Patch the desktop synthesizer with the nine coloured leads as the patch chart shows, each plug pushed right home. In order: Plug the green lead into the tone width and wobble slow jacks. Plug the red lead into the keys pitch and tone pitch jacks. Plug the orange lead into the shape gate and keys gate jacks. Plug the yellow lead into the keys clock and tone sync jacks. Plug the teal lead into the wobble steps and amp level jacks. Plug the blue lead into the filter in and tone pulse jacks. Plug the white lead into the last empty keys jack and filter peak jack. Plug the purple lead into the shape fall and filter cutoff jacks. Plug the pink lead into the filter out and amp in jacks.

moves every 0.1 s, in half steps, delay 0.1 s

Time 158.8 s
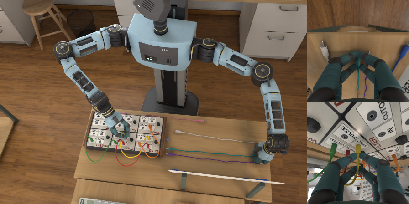C561 R442823383545575451573500568001t518493631i519510631m481506630r481494630e371768469 L603842358488599502487500401000t519503631i519495631m481491630r481510630e602772431

R499516501 L499496501
R497506503t501502497i500493496m500497497r500503497 L501482501
R496494504500500500500t501488499i500509499m500513500r500487500 L501462501
R491474510t501478500i500520500m500524501r500476501 L493438502499500501500t500494497i500510495m500507497
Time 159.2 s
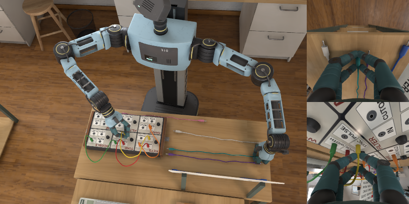C561 R442823383545575452573500568005t518490630i519511630m481508630r481492630e371768469 L604840358488599502487500401000t519504631i519494632m481491630r481510630e603772432

R483450519t500477500i500522500m500523501r500477501 L478420507499498504500r500493497
R475420531t500486500i500516500 L453408514500496508500t500493497i500511494r500492497
R471400538t500495500i500507500 L432402519501494514500i500513493m500509496r500491496
R469382537i500502500m500503500r500497500e487470547 L415398520502494518500t500491496i500515493m500510496r500490496
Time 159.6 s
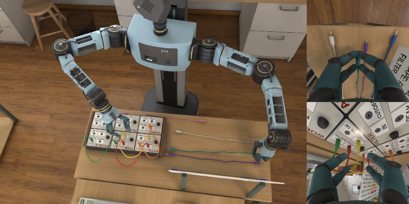C561 R439812387544575451574501568047t518468631i519531631m481530631r481470631e368766475 L598826359484599501489499401000t519504631i519493632m481491630r481509630e605770435

R475372531e493464537 L406398520501492520500i500515493
R491370519500498500500 L402396519501492520500
R510378507500496500500 L400396520501492520500
R548406492500490500500 L400396520502492521500m500510495
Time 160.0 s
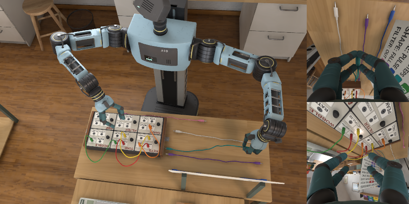C561 R436794390545575451574501568047t519468631i519531631m481531631r481469631e368762480 L584811361475597500493498400000t519504631i519493632m481491630r481509630e605769437

R580438481500484500500 L402396522502492521500
R610468471499480499500e551462417 L402396519502494521500
R627486464499478499500 L402396519501494523500
R637494462499476499500 L400396520501494523500e485466487
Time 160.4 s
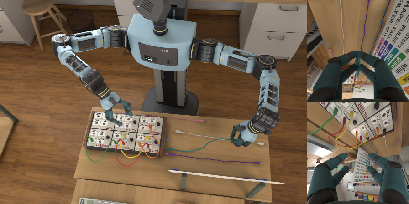C561 R452784386549575456566501575047t519468631i519531631m481531631r481469631e375754468 L566792364464593499498498400000t519504631i519493632m481492630r481509630e604765436

R640500462499476499500 L402396522501492523500
R637508465499476499500 L402396522501492520500
R631518465497476497500e585506415 L399396522501492520500
R617538469497478497500e580514427 L399396522500492521500
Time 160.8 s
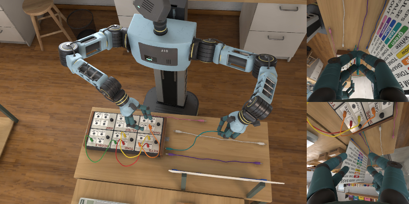C561 R475785380555575464555500583047t519468631i519531631m481531631r481469631e389752452 L550775367454589497503498400000t519504631i519493632m481492630r481509630e601759433

R601552473497482497500e572522439 L399396522501492523500
R577554481499486499500e557526452 L399394522501492523500
R556546486e542526465 L399394522500492521500
R532530491499496499500e526516480 L399394522500492521500
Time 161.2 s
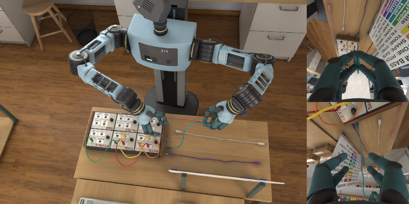C561 R490793375558575469547500588047t519468631i519531631m481531631r481469631e399756443 L534759370444583494508499400000t519504631i519493632m481492630r481509630e597753430

L403394520500492521500
L415390520499494518500
R500500503499500499500 L427386518499496516500e447442487
L447382514501496511500
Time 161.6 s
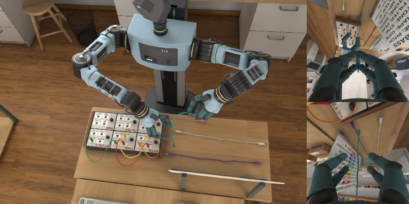C561 R492795375559574469546500589047t519468631i519531631m481531631r481469631e401756442 L520741372437577492512499401000t519504631i519493632m481492630r481509630e589744427

L465378509500498508500
L480386507
L490398505
L496418504
